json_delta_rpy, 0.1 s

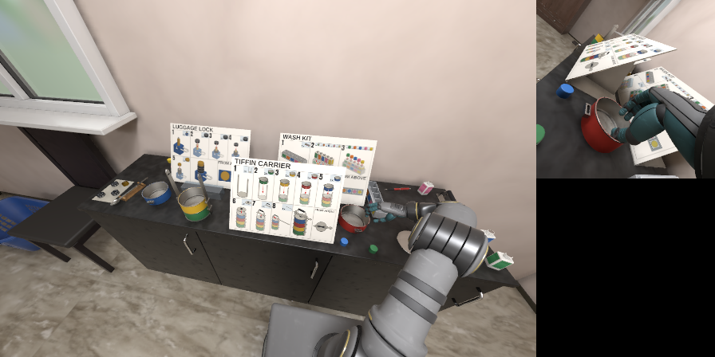R 501 -149 86, 15 33 -93, 39 84 36, 24, tips 12 21 104, 18 57 105, 3 58 105. Base. Head 10 42. Camera 23 172 655, 74 13 -66, 17 -98 0

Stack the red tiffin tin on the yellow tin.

{}
